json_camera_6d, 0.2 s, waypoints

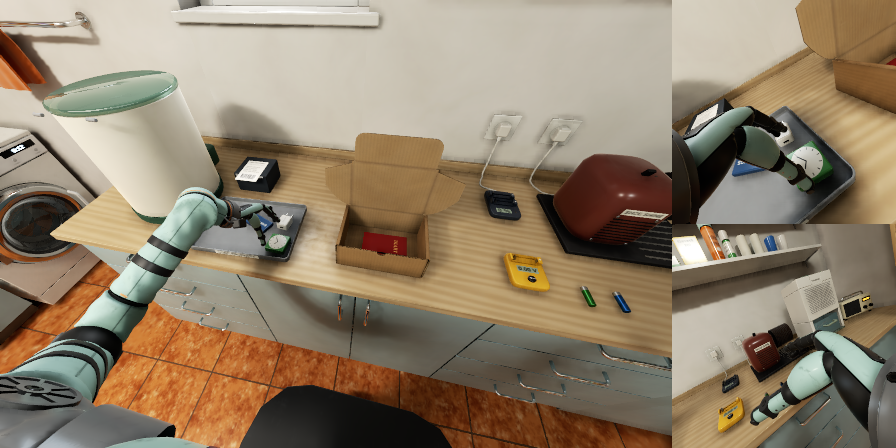R 570 229 269, -31 -45 83, 90 -41 12, 81, tips 13 -10 103, 18 89 104, 3 90 105. L -181 16 664, 38 67 64, -26 74 -62, 72, tips 13 4 105, 18 -79 107, 4 -81 105. Base. Head 13 43. Camera 569, -2 -68 -73
{"right": {"position": [0.570, 0.229, 0.269], "rotation": [-0.290, -0.791, -0.539, 0.904, -0.411, 0.116], "gripper": 0.081, "thumb": [0.013, -0.010, 0.103], "index": [0.018, 0.089, 0.104], "middle": [0.003, 0.090, 0.105]}, "left": {"position": [-0.181, 0.016, 0.664], "rotation": [0.888, -0.069, -0.455, -0.261, 0.739, -0.621], "gripper": 0.072, "thumb": [0.013, 0.004, 0.105], "index": [0.018, -0.079, 0.107], "middle": [0.004, -0.081, 0.105]}, "base": [0.000, 0.000, 0.000], "head": [0.225, 0.758]}

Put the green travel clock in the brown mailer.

{"right": {"position": [0.570, 0.229, 0.269], "rotation": [-0.291, -0.790, -0.539, 0.904, -0.411, 0.116], "gripper": 0.081, "thumb": [0.013, -0.010, 0.103], "index": [0.018, 0.089, 0.104], "middle": [0.003, 0.090, 0.105]}, "left": {"position": [-0.179, 0.022, 0.670], "rotation": [0.888, -0.068, -0.455, -0.261, 0.739, -0.621], "gripper": 0.073, "thumb": [0.013, 0.002, 0.104], "index": [0.018, -0.087, 0.105], "middle": [0.004, -0.079, 0.105]}, "base": [0.000, -0.001, 0.000], "head": [0.220, 0.756]}
